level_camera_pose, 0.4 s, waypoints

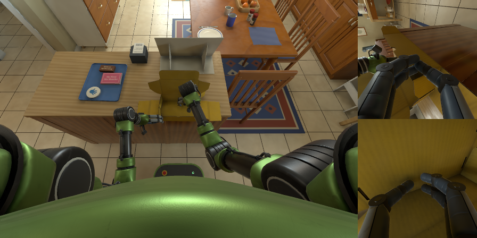R 27 791 466, -37 90 23, -93 -38 -2, 12, tips 0 -15 145, 12 14 147, -12 14 147. L -108 751 327, 81 54 22, -56 83 2, 0, tips 0 4 144, 12 -5 146, -12 -4 146. Base. Head 0 66. Camera 1636, 0 91 41, 100 0 0
R507698366463590523407462498012t500500500i500500500m500500500 L473688332581554522444583502000t500500500i500500500m500500500 B500500500 E500500

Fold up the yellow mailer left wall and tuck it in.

R507702366463590522407462499043t500468505i500499500 L471688328581554522444583502000t500498500m500501500
